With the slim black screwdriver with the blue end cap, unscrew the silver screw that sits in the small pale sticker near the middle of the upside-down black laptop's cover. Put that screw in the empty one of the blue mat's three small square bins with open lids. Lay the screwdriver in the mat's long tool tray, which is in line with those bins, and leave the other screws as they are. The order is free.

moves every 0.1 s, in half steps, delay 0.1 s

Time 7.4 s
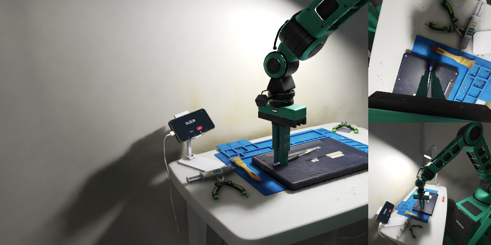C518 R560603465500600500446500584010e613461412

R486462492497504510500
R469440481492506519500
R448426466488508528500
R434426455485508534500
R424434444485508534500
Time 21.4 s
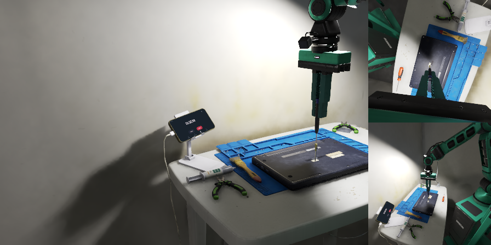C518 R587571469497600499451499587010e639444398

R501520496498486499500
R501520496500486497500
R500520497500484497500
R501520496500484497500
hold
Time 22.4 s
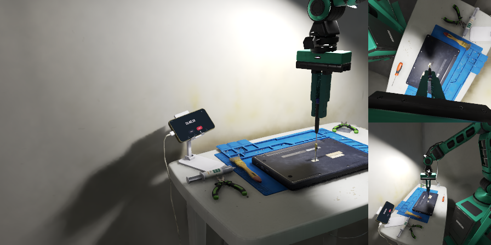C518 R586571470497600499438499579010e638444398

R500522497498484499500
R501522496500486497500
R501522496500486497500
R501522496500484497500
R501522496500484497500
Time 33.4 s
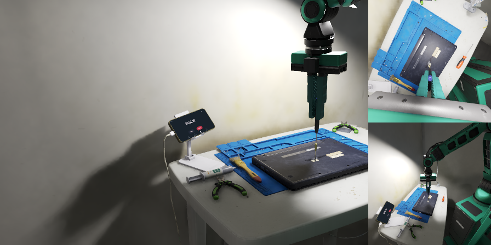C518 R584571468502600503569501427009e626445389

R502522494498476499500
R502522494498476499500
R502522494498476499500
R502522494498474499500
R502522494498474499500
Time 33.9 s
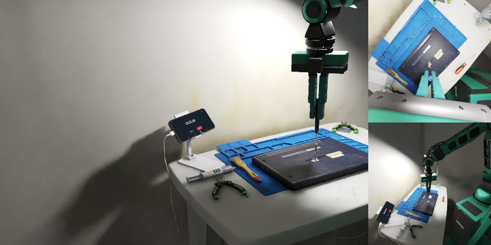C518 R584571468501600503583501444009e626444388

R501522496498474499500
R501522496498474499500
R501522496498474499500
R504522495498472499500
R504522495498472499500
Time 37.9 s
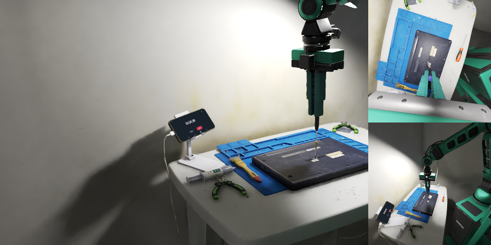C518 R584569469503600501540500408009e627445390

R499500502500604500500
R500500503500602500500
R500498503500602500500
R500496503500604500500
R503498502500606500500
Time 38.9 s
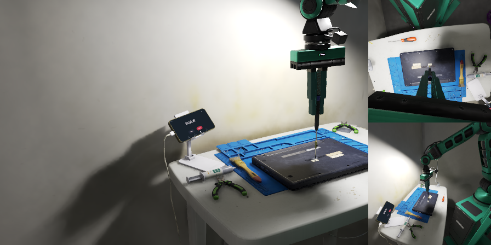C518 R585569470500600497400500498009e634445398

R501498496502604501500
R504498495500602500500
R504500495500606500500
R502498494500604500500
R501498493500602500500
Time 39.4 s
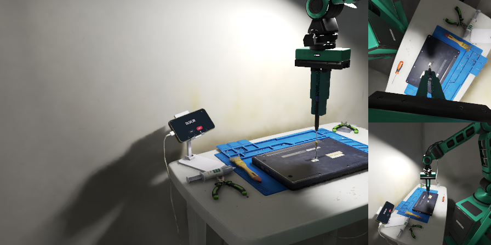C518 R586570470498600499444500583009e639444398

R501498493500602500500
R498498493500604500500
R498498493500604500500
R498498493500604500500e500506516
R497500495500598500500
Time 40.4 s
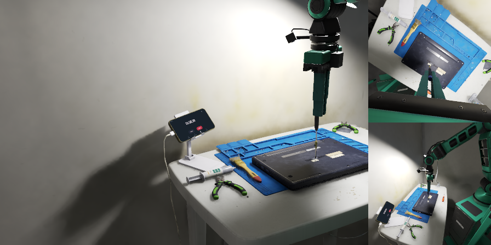C518 R586569468498600502568500573009e642443398

R501512498
R500514497
R500514497502494501500
R501512498500456503500
R502512501499416502500
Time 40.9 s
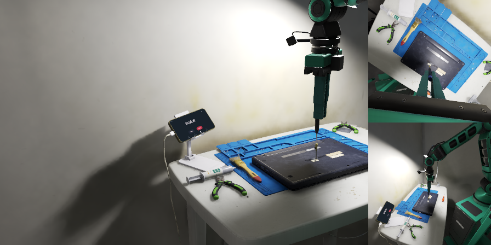C518 R587571468498600502564499577009e642443398

R500512503500398500500
R499512502500394500500
R499512502500394500500
R497512500500394500500
R496512499498394499500
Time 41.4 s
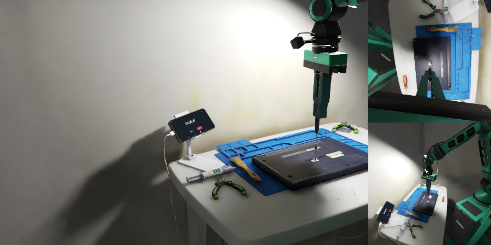C518 R587571469497600500475499597009e641444399

R496512499498392499500
R496512499498394499500
R497512498498394499500e471518523
R495512496498392499500
R495514496500396497500
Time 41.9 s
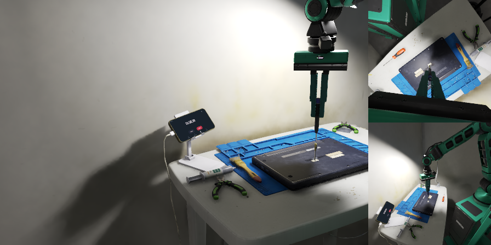C518 R586571470498600498405499531009e637445399

R497514495498396496500
R497512495500394497500
R498514493500392497500
R498514493500396497500
R499514492500394497500
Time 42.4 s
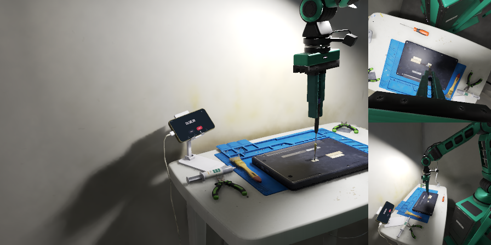C518 R584571470501600498421499438009e632445397

R499514492500394497500
R501514493500394497500e471512505
R502514491500394497500
R502514491502394497500
R503514493502394497500
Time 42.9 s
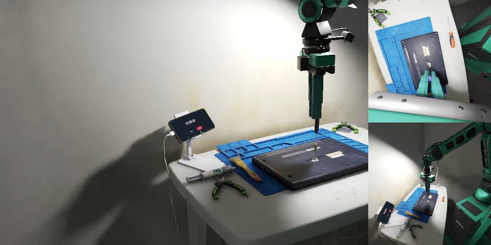C518 R584571469502600500509500400009e628445393

R505514494500396497500
R505514494501396498500
R505514494501396498500
R505514497501396498500
R505514497501394498500
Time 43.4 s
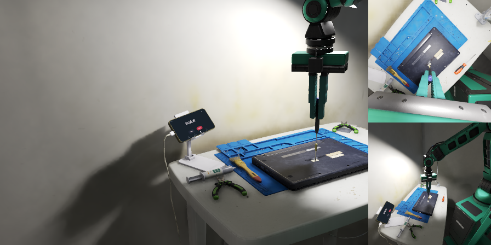C518 R585571468501600502588500452009e627444389

R505514497501394498500e480512509
R504514498501394498500e477512513
R504512498501400498500e480512515
R501500498500438500500e488510516
R498488499500486500500
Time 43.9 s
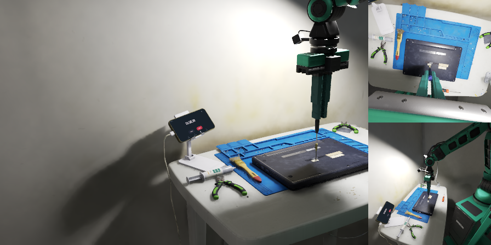C518 R586571468499600503591500542009e626444387

R496486499500540500500
R494490498500582500500
R494496498501600498500
R494498498501602498500
R494498501500602500500
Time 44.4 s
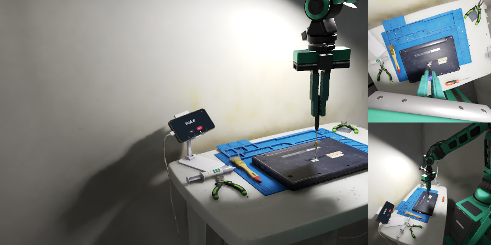C518 R585570468501600503599500485009e627444387

R494498501500602500500
R496498502500604500500
R496498502501606498500
R496498502500604500500
R496498502500604500500
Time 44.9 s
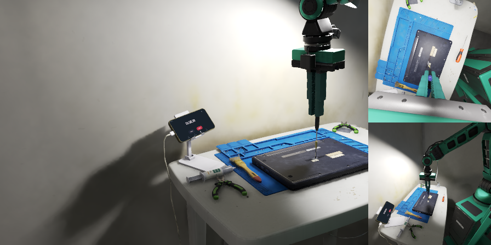C518 R584569468503600501542500409009e628444391

R500500503500604500500e498512532
R500500503500602500500
R500498503500604500500
R500498503500604500500
R502498501500604500500
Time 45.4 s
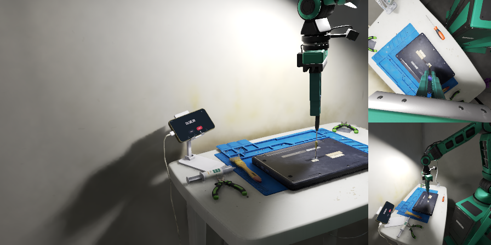C518 R584570470502600498447500415009e630445395

R502498501500602500500
R504498501500604500500
R504498501500602500500
R504498498500602500500
R504498498500604500500
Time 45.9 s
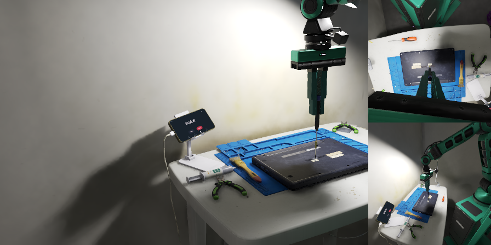C518 R585569471500600497400500497009e635445398

R504498495500604500500
R504500495500604500500e511504519
R502500494500604500500
R501498493500604500500
R502496494500606500500
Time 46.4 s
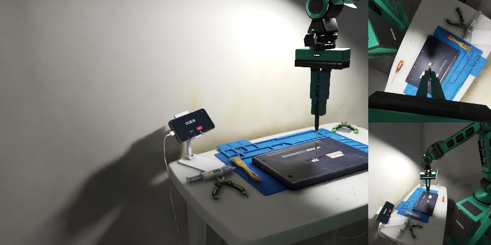C518 R586570470498600498442500582009e639444399

R502498494500604500500
R501500493500604500500
R498498493500604500500
R497498495500604500500
R497498495501596498500
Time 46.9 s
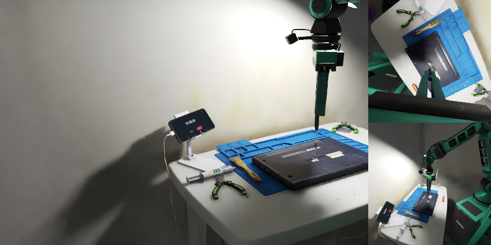C518 R587569469497600501537500593009e643443399

R497498495501562498500
R498498496500522500500
hold
hold
R500504497
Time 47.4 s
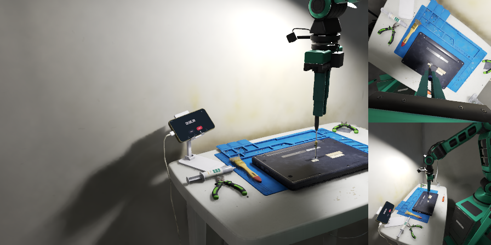C518 R586569468498600502568500573009e644443399

R500510497
R500512497
R500510497500494500500
R500506500500456500500e489510517
R502506501500416500500
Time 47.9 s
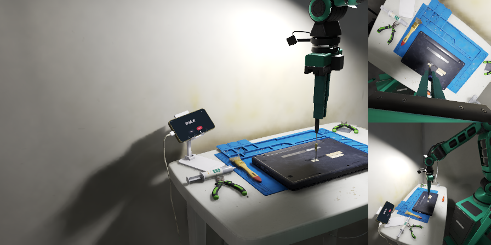C518 R586571468498600502563500577009e643443400

R500506503501400498500
R500506503500394500500
R499506502500396500500
R499506502500392500500
R496506502500394500500
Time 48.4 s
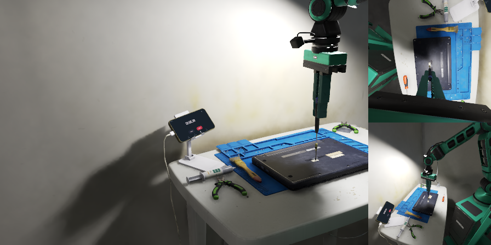C518 R587571469497600500474500597009e641444399

R496506502500396500500
R494506501500392500500
R496506499500394500500
R494506498500396500500
R494506498501394498500
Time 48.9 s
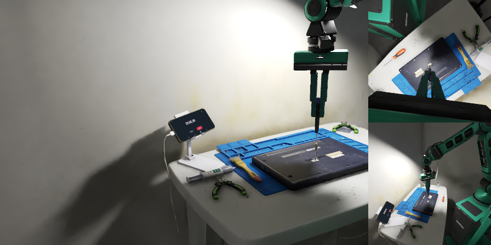C518 R586571470498600498405499531009e638445399

R493506497500394497500e469514513
R495506496498394499500e470514512
R497506495500394500500
R496506492500394500500
R496506492500396497500
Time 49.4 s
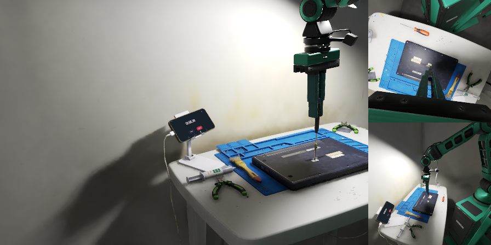C518 R584571470501600498422499437009e632445397

R496506492500396497500
R499506492500396497500
R501506493501396498500
R502506491500394500500
R503506493500394497500
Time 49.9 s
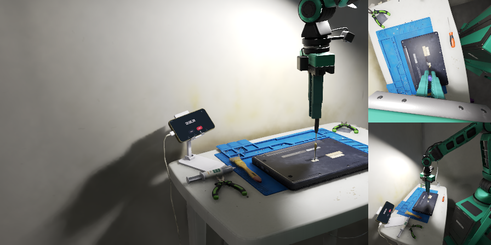C518 R584571469502600501508500400009e629445394

R502506494500394497500
R505506494501394498500
R505506494501394498500e482508503
R504506495501396498500e478510505
R505506497501394498500
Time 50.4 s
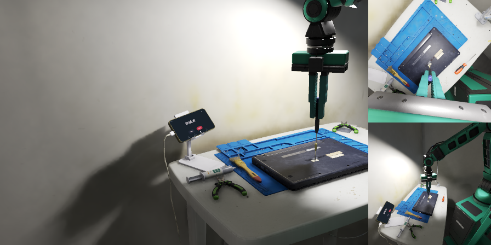C518 R585571468500600502588501452009e628444390

R505506497501394498500
R504506498501394498500
R503506500501402498500
R503496500501436498500
R498488499501484498500
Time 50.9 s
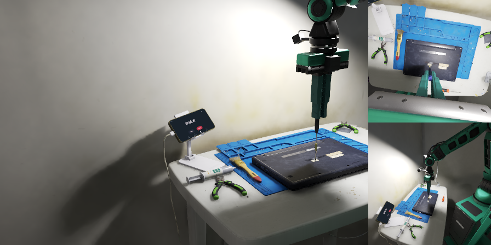C518 R586571468499600502591500542009e626444388

R497486498500540500500
R494492498500582500500
R494496498500600500500
R494498498501602498500
R493498499501602498500
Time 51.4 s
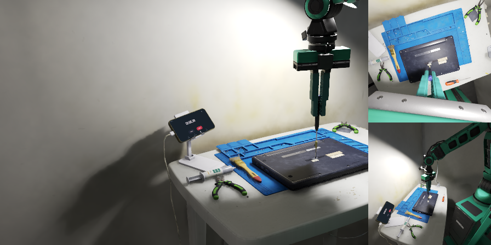C518 R585569468500600502599500485009e628444388

R493498499500604500500
R497498500500604500500e493512528
R496498502500604500500
R496500502500604500500
R498500503500606500500
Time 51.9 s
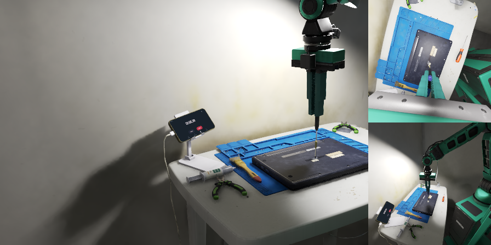C518 R584569469502600501542500409009e628444391

R498498503500604500500
R500498503500602500500
R500498503500604500500
R500498503500604500500
R503500502500602500500
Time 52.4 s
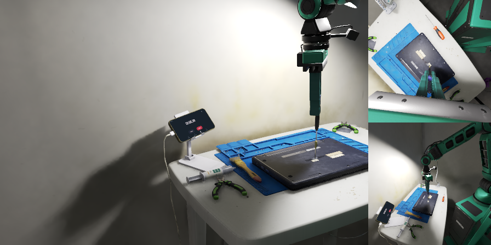C518 R584569470502600499448500415009e631445395

R504500501500604500500
R503498500500604500500
R503498500500606500500
R504498498500604500500e510508523
R504498498500602500500
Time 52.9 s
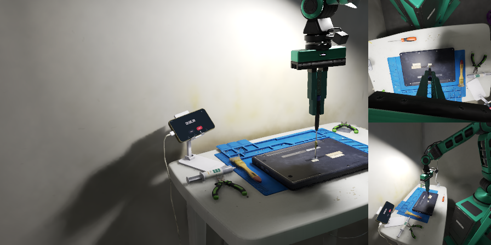C518 R585570470500600497400500498009e636445398

R502498497500602500500
R504498495500604500500
R505498494500606500500
R502498494500604500500
R501498496500604500500
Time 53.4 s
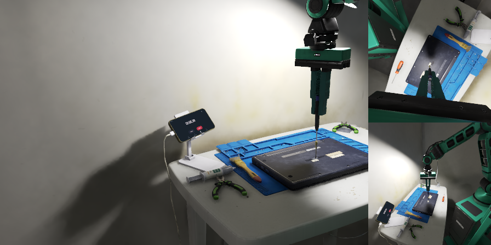C518 R587569470498600498443500582009e640444399

R501498493500604500500
R501498493500604500500
R498498493500602500500
R498500493500602500500
R495500493500596500500e498506516
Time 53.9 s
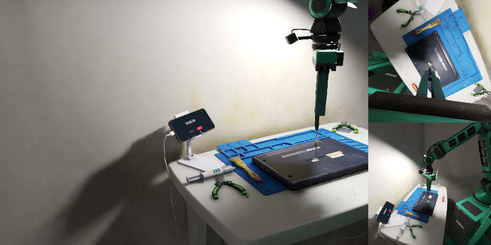C518 R587569469497600501537500593009e643443399

R498498496501560498500e496508515
R498498496501520498500e498508519
R500498497500504500500e499508520
hold
hold
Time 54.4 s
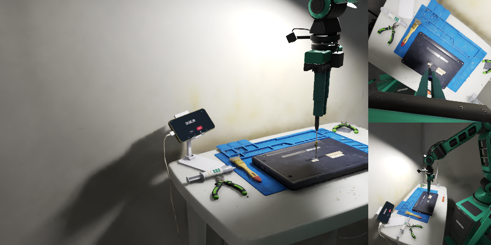C518 R586569468498600502568500573009e643443399

R498504499
R498510499
R500512497500502500500
R500508497500494500500
R501506498500456500500
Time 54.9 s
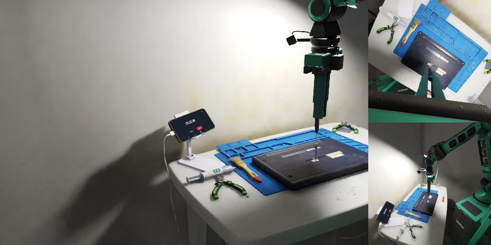C518 R586571468498600502568500573009e643444399

R502506501500416500500
R502506501500398500500
R499506502500396500500
R499506502500394500500
R499506502500392500500
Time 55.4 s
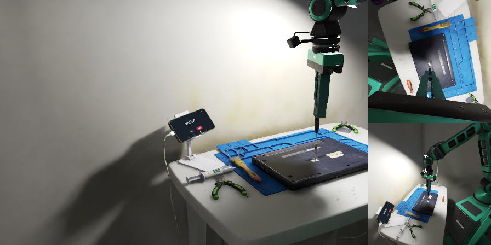C518 R587571469497600500494500600009e642444399

R496506502500392500500
R494506501500394497500
R494506501498394499500
R496506499500394500500e475514518
R496506499500392500500
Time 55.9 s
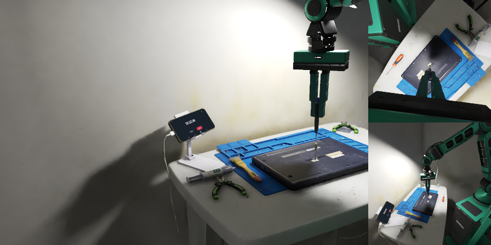C518 R586571470498600498413500550009e639445400

R495506496501392498500
R495506496498392499500
R495506496500394497500
R497506495500394497500
R497506495501394498500
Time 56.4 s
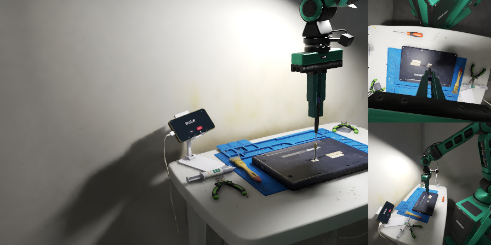C518 R584571470501600498411500455009e634445398

R498506493500394500500
R498506493501392498500
R498506493501396498500
R499506494501396498500e475510503
R501506493501396498500
